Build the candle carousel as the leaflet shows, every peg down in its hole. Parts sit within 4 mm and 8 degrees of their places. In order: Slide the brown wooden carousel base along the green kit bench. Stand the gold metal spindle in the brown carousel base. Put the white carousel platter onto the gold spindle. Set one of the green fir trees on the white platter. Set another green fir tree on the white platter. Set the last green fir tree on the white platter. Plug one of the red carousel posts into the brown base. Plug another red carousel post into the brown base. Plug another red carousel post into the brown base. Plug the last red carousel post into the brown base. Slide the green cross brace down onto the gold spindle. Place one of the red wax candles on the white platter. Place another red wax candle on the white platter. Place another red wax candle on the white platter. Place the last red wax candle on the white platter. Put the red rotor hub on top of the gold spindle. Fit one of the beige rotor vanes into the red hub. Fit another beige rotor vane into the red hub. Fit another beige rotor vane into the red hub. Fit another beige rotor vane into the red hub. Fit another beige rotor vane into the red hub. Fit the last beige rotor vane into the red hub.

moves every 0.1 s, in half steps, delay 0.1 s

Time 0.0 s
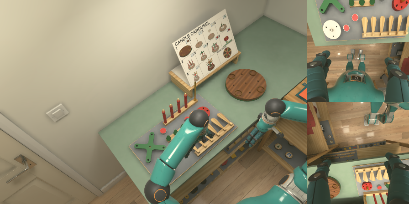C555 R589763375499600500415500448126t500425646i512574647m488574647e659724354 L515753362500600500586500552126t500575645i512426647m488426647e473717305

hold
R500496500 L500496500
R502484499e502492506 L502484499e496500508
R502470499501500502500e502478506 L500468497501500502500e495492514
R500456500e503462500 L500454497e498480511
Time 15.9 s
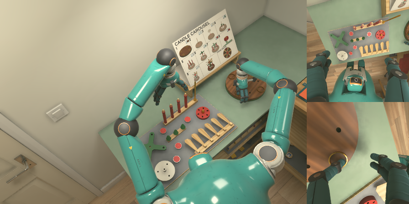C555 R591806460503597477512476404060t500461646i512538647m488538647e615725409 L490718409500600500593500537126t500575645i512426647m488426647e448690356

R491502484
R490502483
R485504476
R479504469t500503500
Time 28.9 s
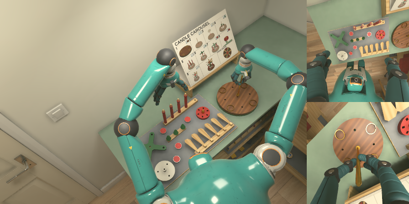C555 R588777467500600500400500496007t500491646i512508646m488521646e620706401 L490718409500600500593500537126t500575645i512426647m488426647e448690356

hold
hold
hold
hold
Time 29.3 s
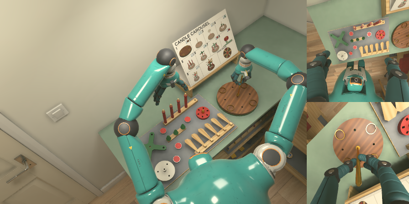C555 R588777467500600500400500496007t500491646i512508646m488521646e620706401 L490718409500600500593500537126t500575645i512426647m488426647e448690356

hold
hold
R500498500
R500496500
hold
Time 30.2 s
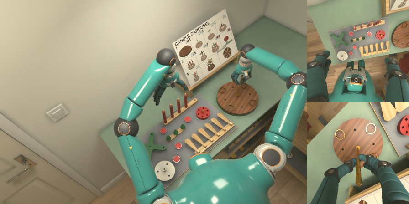C555 R588776467500600500400500496007t500491646i512508646m488521646e620706401 L490718409500600500593500537126t500575645i512426647m488426647e448690356

R499510498
R500516500
R500518500
R498518501
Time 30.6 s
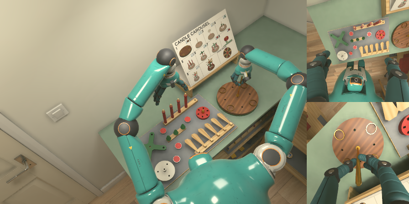C555 R588780466500600500400500496007t500491646i512508646m488521646e620707401 L490718409500600500593500537126t500575645i512426647m488426647e448690356

R500516500
R500510500
hold
hold
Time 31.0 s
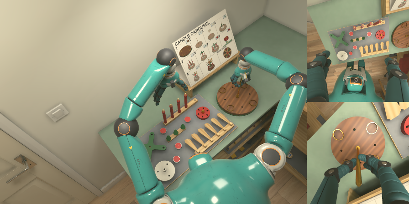C555 R588782467500600500400500496007t500491646i512508646m488521646e620708402 L490718409500600500593500537126t500575645i512426647m488426647e448690356

Rt500499500i500498500 L482506483e471492482
Rt500499500i500499500 L462512463e443482461
Ri500501500m500501500 L440516445e422472436
Rt500499500i500502500m500503500 L428518432e413476425
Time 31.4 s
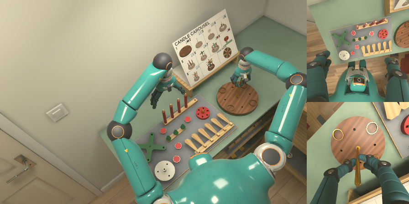C555 R588782467500600500400500496009t500489646i512509647m488521646e620708402 L483720402500600500593500537126t500575645i512426647m488426647e438687348

Rt500498500i500504500m500504500e496494501 L422522426e410494425
R500496500t500496500i500504500m500505500 L422524426
R498470501t500488499i500511500m500508500 L423522425
R500450500m500505500 L422526426
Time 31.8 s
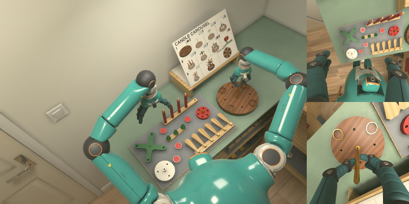C555 R588780466500600500400500496019t500484646i512514647m488527646e620706401 L466725386500600500593500537126t500575645i512426647m488426647e419688332

R501424502m500501500 L420522425
R498414497t500497500m500496500 L422522426
R485420484m500494500e499468486 L423524425e450524407
R466436468502500499500m500494500 L422524426e456520403
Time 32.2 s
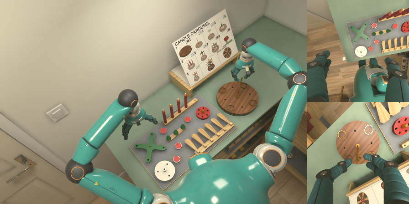C555 R586763465499600500400499496030t500477645i512521647m488526646e620701399 L449730370501600500593499537126t500575645i512426647m488426647e405693313

R445474447504500499500 L420522425
R431510429506498501500 L422524426
R425524424506498501500 L423524425
R422526424506498501500e501486492 L423522425500500503500
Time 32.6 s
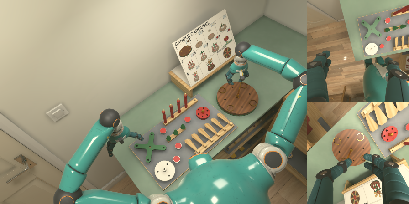C555 R573762452500600504400500495028t500477645i512522647m488522646e623698395 L433735354501600500593499537126t500575645i512426647m488426647e398700291

R424528422506498501500e492484496 L422522426
R424528422506498501500e484484502 L422524426
R424530422506498501500 L424524427
R422528424504498502500 L429522433
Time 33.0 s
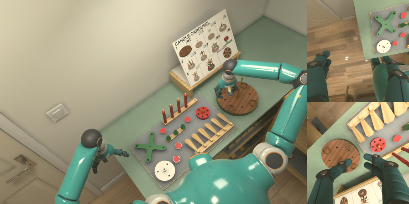C555 R556768435500600509400500494028t500477645i512522647m488522646e620695396 L416740338500600500593500537126t500575645i512426647m488426647e399707270

R422524424504498502500 L445516447
R424528422506498501500e445478517 L461512462
R425528424506500501500e438476517 L480506480
R423528425504500502500e425476517
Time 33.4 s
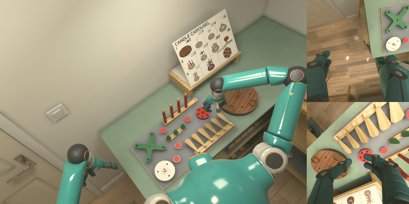C555 R539774419499599513400500493028t500477645i512522647m488522646e608691399 L407743329500600500593500537126t500575645i512426647m488426647e402711259

R422528424504498502500
R422526424506498501500
R424528422506498501500
R425526424504498502500e390488501
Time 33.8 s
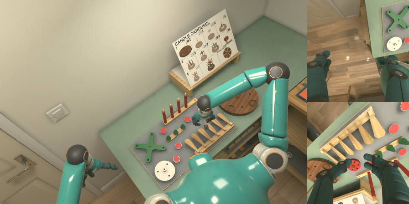C555 R522780403499599517400501492028t500477645i512522647m488522646e587687402 L407743329500600500593500537126t500575645i512426647m488426647e402710259

R425526424504498502500e386488491
R423526425507498502500e384494485
R422528424e380502478
R422528424504498502500
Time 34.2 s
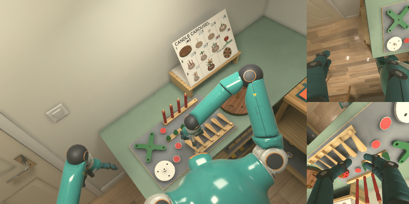C555 R506785386498598521400500490028t500477645i512522647m488522646e562686399 L407743329500600500593500537126t500575645i512426647m488426647e402711259

R422528424506498501500
R422526424507498502500
R424528422505498504500e398516445
R425528424504498502500
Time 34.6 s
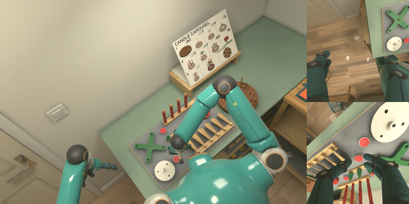C555 R489791370497597525401500489028t500477645i512522647m488522646e537689389 L407743329500600500593500537126t500575645i512426647m488426647e402711259

R424526427506498501500
R430526430506498501500
R445520444504498502500
R461514462
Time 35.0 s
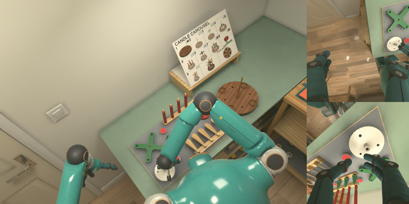C555 R474796355497596529401501488028t500477645i512522647m488522646e521696377 L407743329500600500593500537126t500575645i512426647m488426647e402711259

R481506482501500502500
R494502495
hold
R500500500
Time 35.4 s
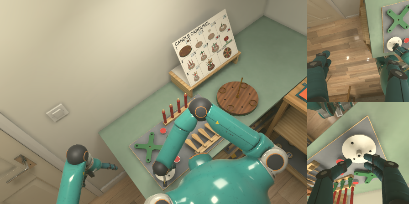C555 R471797353497596529401500488028t500477645i512522647m488522646e518698374 L407743329500600500593500537126t500575645i512426647m488426647e402711259

R500502500
R497512500e496502495
R496524501500498500500e491510494
R496530501e489516496
R498534501e489522498
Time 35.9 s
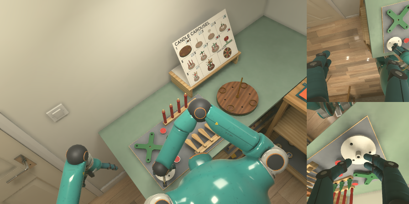C555 R471801353496596529401500487028t500477645i512522647m488522646e517700374 L407743329500600500593500537126t500575645i512426647m488426647e402711259

R498528501e490516497
R502524499e492514499
R502514499e496508501
hold
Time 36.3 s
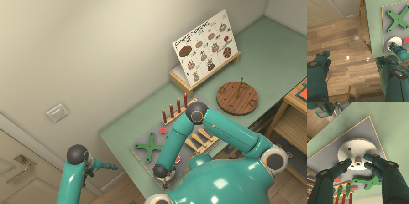C555 R471806353496596529401500487028t500477645i512521646m488522646e515703373 L407743329500600500593500537126t500575645i512426647m488426647e402711259

hold
Ri500501500
Rt500504501i500502500m500497501
Ri500504500
Rt500504501i500505501
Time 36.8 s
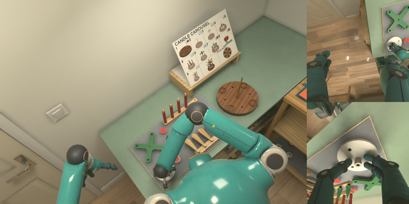C555 R471806353496596529401500487025t500479646i512522646m488520647e515703373 L407743329500600500593500537126t500575645i512426647m488426647e402711259

Rt500506500i500505501m500496500
Rt500506499m500496500
Rt500504499m500496499
Ri500502501m500496499
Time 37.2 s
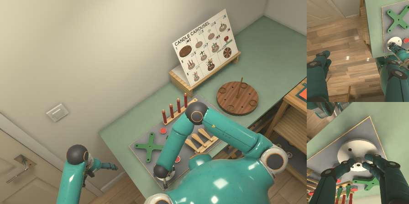C555 R471806353496596529401500487018t500485646i512524646m488517647e515703373 L407743329500600500593500537126t500575645i512426647m488426647e402711259

Rt500502499i500500501m500495499
Ri500499501
Rt500503499i500498501
Rt500504499i500497501m500495500
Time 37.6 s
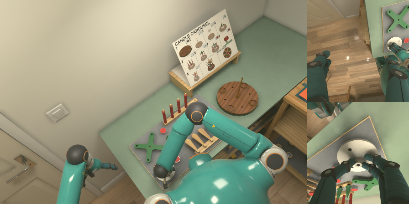C555 R471806353496596529401500487017t500485646i512523647m488515647e515703373 L407743329500600500593500537126t500575645i512426647m488426647e402711259

Ri500497500m500495499
Rt500505498i500498499m500494498
R500500500
R500486500
